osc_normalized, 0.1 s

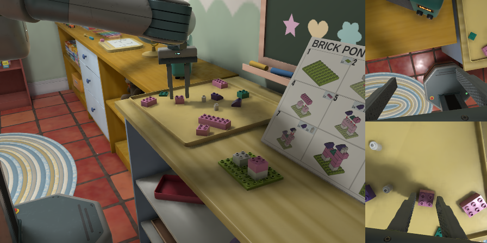R 577 -164 34, 0 0 -100, -94 34 0, 43. L 489 184 317, 0 0 -100, 0 -100 0, 128. Base. Camera 133 -1222 442, 36 84 -41, 91 -41 -5

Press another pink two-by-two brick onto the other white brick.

[-0.001, -0.002, -0.009, 0.000, 0.000, 0.000, 0.32, 0.000, 0.000, 0.000, 0.000, 0.000, 0.000, -1.00, 0.000, 0.000, 0.000]
